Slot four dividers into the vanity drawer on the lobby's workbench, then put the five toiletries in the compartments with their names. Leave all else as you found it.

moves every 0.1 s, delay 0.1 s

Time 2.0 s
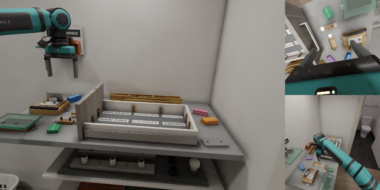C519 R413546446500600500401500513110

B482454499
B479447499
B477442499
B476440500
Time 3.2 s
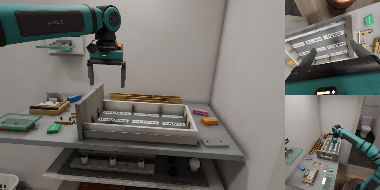C519 R466546417500600500401500513110

hold
hold
hold
hold
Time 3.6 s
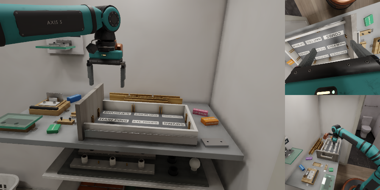C519 R465546417500600500401500513110

R498495495501500500500
R498489489503500500500
R497479479505501500500
R496470470507501499500
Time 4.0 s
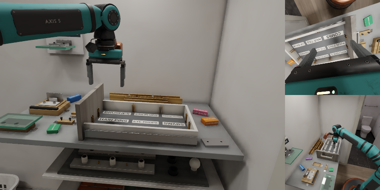C519 R465545415500600502401500513110

R494461461509501499500
R493454454511501499500
R493450450512502500500
R493448448513502500500
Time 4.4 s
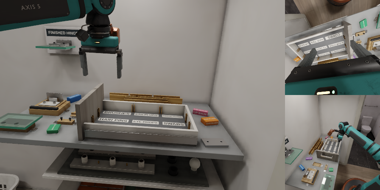C519 R464532403501599512401499514110

R493448448513502499500
R492448448513501499500
R492448448512501499500
R493448448512502499500
